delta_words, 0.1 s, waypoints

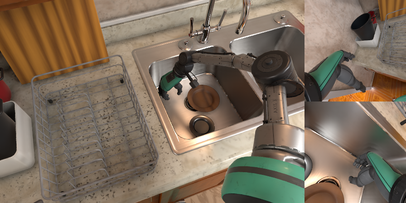R 87 864 562, 24 97 6, -94 25 -24, 38, tips 15 20 125, 21 73 125, 4 73 125, -12 74 122, -27 76 109. L -254 462 -13, 0 100 0, 90 0 -43, 96, tips 15 12 123, 21 -106 124, 4 -106 125, -13 -107 122, -28 -104 102. Camera 914, -1 85 52, 100 1 0

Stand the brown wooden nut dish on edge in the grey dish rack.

R right 4 up 4 near 2 cw 1 close 1t500500500i500500500m500500500r500500500l500500500 L right 1 up 1 tipaway 0
